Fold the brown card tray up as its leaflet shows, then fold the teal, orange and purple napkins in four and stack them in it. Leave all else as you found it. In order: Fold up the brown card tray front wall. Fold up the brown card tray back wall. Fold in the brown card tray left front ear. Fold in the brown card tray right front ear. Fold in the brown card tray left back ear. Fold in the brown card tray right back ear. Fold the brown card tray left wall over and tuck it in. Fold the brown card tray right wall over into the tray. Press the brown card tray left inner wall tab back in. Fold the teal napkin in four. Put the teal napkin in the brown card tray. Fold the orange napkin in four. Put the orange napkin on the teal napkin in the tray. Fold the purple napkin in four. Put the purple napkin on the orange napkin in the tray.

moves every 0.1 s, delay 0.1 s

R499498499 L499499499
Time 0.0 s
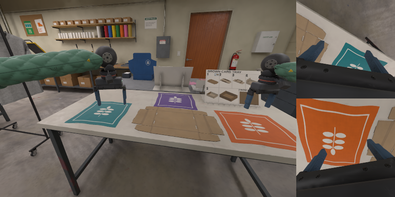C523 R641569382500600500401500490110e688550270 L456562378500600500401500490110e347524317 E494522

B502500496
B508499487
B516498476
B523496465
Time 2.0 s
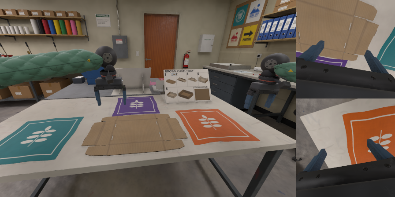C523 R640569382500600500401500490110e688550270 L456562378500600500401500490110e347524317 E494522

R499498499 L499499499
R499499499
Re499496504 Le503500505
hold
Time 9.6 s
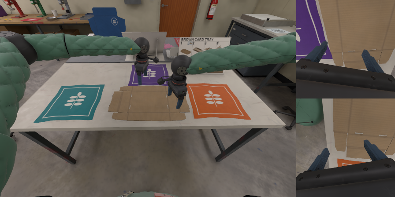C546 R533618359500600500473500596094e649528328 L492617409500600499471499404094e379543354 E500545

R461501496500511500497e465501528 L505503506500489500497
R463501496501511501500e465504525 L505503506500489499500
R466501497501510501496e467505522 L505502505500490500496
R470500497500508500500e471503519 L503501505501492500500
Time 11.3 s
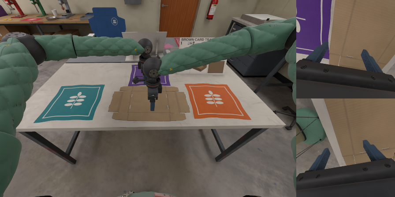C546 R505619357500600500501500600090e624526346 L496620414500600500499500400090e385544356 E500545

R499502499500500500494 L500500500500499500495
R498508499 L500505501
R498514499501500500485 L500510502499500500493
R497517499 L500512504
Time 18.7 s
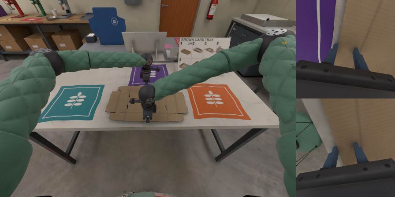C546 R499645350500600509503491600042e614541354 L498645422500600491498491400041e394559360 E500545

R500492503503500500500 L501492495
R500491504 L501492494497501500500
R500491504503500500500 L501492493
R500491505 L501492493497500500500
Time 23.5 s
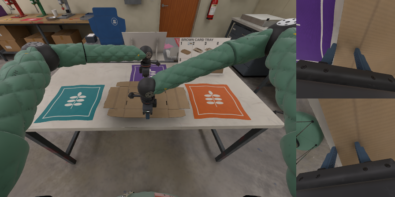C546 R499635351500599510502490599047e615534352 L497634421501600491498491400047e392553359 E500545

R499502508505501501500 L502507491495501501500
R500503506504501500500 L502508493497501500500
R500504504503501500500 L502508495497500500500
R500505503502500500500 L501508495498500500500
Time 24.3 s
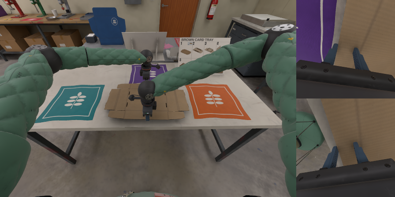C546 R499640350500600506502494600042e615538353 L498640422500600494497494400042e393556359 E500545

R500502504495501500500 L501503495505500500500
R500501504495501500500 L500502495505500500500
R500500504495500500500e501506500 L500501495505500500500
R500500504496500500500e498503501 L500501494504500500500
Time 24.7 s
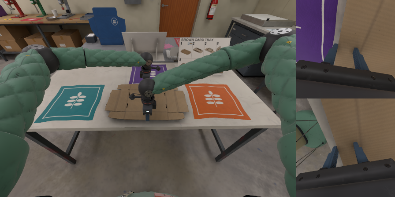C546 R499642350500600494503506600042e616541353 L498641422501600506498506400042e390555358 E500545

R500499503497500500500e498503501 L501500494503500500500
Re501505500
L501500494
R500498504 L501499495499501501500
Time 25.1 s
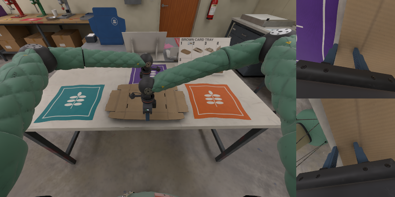C546 R499642350500600491503510600042e616541353 L498641421501600510498510401042e389554358 E500545

hold
L501499494499500500500
hold
hold
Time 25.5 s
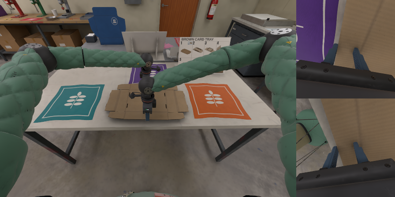C546 R499641350500600491502509600042e616541353 L498641421500599510497510401042e389554358 E500545

R500499504499501500500 L501501495500500500500
R500500504497501500500 L501501494502500500500
R500500504497500500500 L501501494503500500500e502500501
R500500505497500500500 L501501494503500500500e503501501
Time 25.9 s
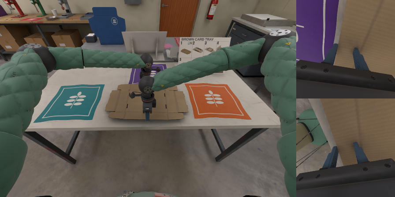C546 R499642350500599486503514599042e616542353 L498641421500599514498514401042e388554358 E500545

R500499505497500500500 L501501493503500500500
R500499505497500500500 L501501493503500500500
R500499505498500500500 L501500493502500500500
L501499493501500501500
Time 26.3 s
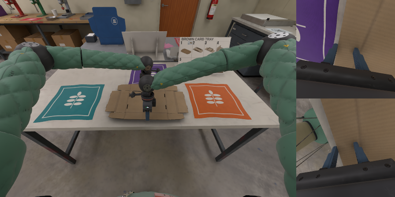C546 R499643351500598479503521598043e617544353 L498642421501598521498521402043e387552357 E500545

hold
hold
R500498505501500500500
hold
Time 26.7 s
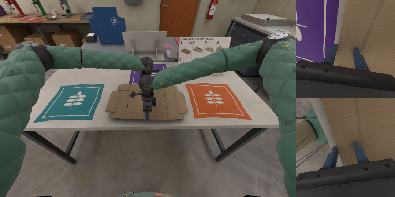C546 R499643351500598478502522598043e617545353 L498642421500597522497522403043e387552357 E500545

hold
R500496506503501500500 L500499493
R500495507504501500500 L500498491496500500500
R500495507505500500507 L501497491495500500507
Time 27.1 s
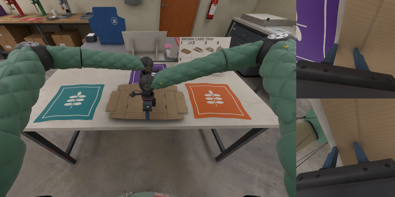C546 R499642351500598479503521598043e617544353 L498642421500598521498521402043e387552357 E500545

R500494507507500500500 L501496491494501500500
R500493507508500500500e497491501 L501495491492501500500
R500493502507500500500 L500492496493500499500
R500493501507500500500 L501492497493500499500
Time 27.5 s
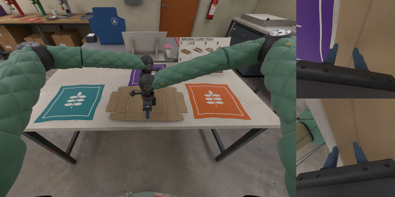C546 R499642353500599489503511599040e616541353 L498641418500599512497512401040e388553357 E500545

R500494501507500500500 L500494497493500500500
R500492501507500500500 L500493497493500501500
R500493501507500500500 L500493497493500500500
R500493502507500500500 L500493497493500500500
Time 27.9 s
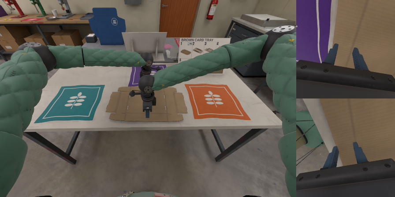C546 R499639354500600499503501600040e616538353 L498639417500600501497501400040e389553358 E500545

R500494501507500500500 L500493496494500500500
L500495497496500500500
R500498499
hold
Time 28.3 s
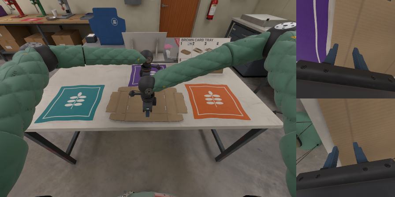C546 R499638355500600505503495600040e616537352 L498638417500600495497495400040e390553358 E500545

hold
R500503495502500500500 L500503504
R500506491504500500500 L500507508499500500500
R500508490504500500500e496505502 L500509509498500500500
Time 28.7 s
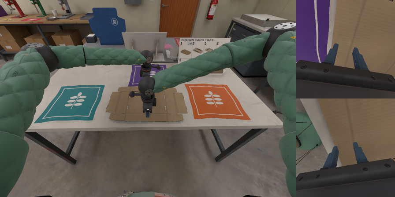C546 R499639354500600507503493600040e616537353 L498639418500600495497495400040e391554359 E500545

R499507490503500500500e496506502 L499509509
R499507490504500500500e494506503 L499509510499500500500
R499507490504500500500 L500507509499500500500
R499508494 L501507504
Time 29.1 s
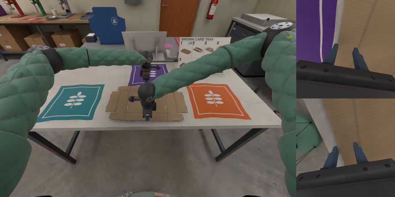C546 R499642350500599513503487599040e614537353 L498642423500600492497492400040e394557359 E500545

R500509497 L500508500
R500507500 L499506500500499500500
R500507500 L500505499
R500504501 L500503498500500500500
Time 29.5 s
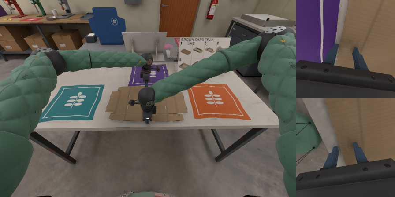C546 R499646349500599514503486599040e613540354 L498646424500600491497491400040e395559360 E500545

R500500503 L500500497
R500500504 L500499496
R500500503 L500499496
R500500502
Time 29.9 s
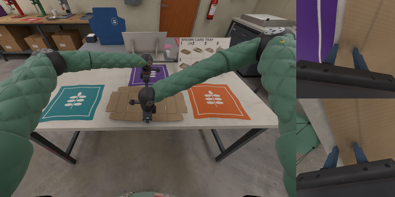C546 R499647351500599513503487599041e613541355 L498647423500600492497492400040e395560360 E500545

hold
hold
R500499502502500500500 L500498497
R500498503504500500500 L500498496
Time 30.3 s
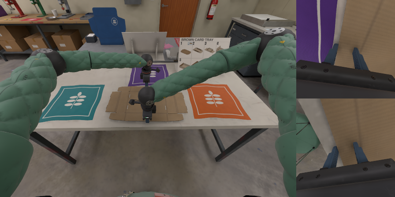C546 R499647351500599513503487599041e613541354 L498647423500600492497492400041e395560360 E500545

R500496503505500500500 L500498495
R500495504506500500500
R499493504507500500500 L501499494
R499492504508500500500
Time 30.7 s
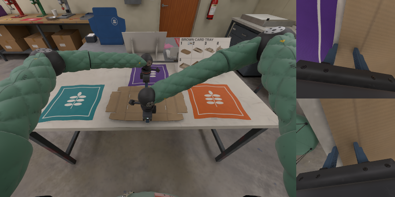C546 R499645351500598520503480598043e612540354 L498647422500600493497493400043e394559360 E500545

R500492505509501500500e497495501 L501499493
R500492506509501500500e497494501
R500492507509500500500
R500492507509500500500 L501499493498500500507
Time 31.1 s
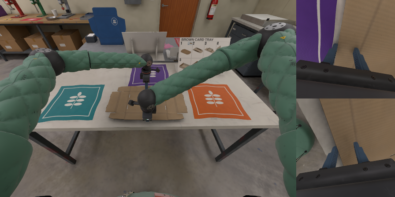C546 R499642352500596529503471596043e611537355 L498647422500600494498494400043e394559360 E500545

R500492507509500500507
R499492507509501500500
R499492508509501501500 L501500494
R499493508509500501500
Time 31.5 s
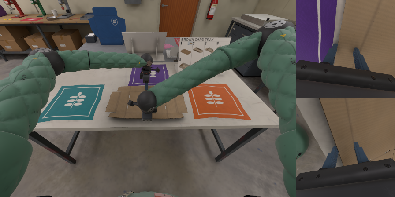C546 R499640353500593538503462593043e610535355 L497647423500600494498494400043e394559360 E500545

R500493508508500500500
R500493509507501500500
R500494509506501500500 L502499494
R500494508505500500500
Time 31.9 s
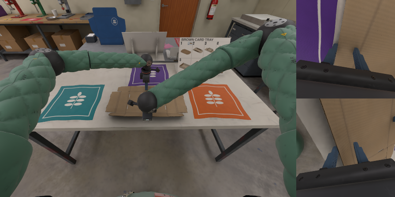C546 R499637354500590544503456590042e610534355 L498647423500600493498493400042e394559360 E500545

R500495507504500500500 L501499495
R500495507
hold
hold
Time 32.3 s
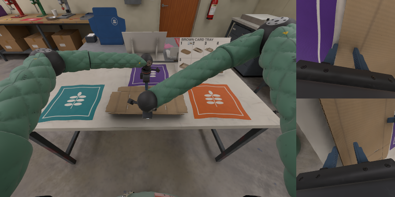C546 R499636356500589546503454589041e610533355 L498647422500600492498492400042e394559360 E500545

hold
hold
R500496505499500500500 L501499497
R500493508497500500500e504494497
R500493509495501500500 L501498498
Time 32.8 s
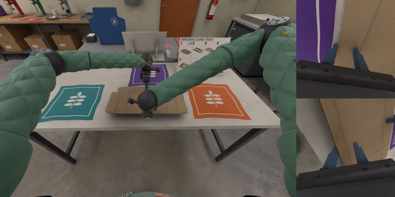C546 R499635357500589545503455589041e611532354 L498647422500600492498492400041e394559360 E500545

R499495509494500499500
R499497509494500500500
R500497509494500500500
R501498510494500500500
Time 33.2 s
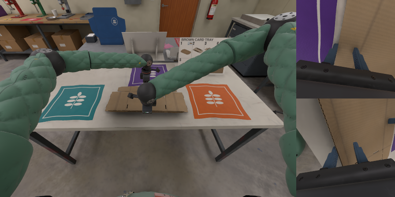C546 R499634361500593536503464593041e613530353 L498647422500600492498492400041e394560360 E500545

R500498510494501500500
R500499509494501500500
R499499510494500500500
R499499510495500500500
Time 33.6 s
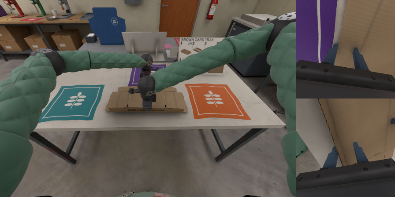C546 R499633364500596527503473596041e614530352 L498647422500600492498492400041e394559360 E500545

R500499509496500500500e501502500
R500500509497500500500
R499500509497500500500
R500500509497500500500
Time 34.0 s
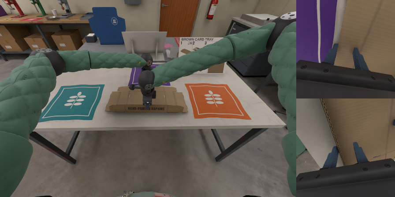C546 R499633368500598519503481598041e615529352 L498647422500600492498492400041e394559360 E500545

R500501507498500500500
R500500505499500500500
R500499503499500500500
R500499502
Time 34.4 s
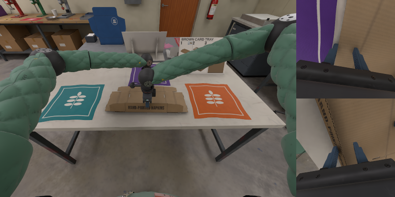C546 R499634370500599514503486599041e615531352 L498647422500600492498492400041e394559360 E500545

hold
hold
hold
R499498497499500500500 L500498498
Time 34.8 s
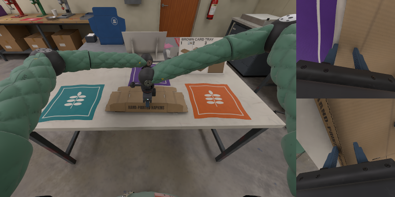C546 R499634371500599514503486599041e615531352 L498647422500600492498492400041e394559360 E500545

R499498494497500500500
R500498492496500500500 L501498499
R500498490496500500500
R500499488496500500500 L500498499500501500510
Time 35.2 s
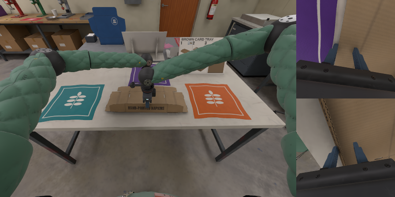C546 R499634369500600510503490600041e615532352 L498647423500600492498492400041e394559360 E500545

R499501489496500500500
R499502490495500500500 L500499499
R500502491495500500500 L500499499500500500494
Re500503501
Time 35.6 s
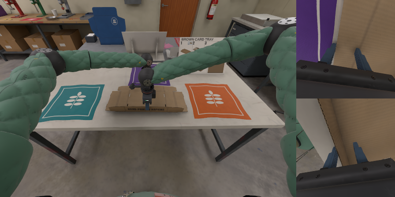C546 R499635364500600503503497600040e615533352 L498647423500600492497492400051e395559360 E500545

R500499498
hold
hold
hold
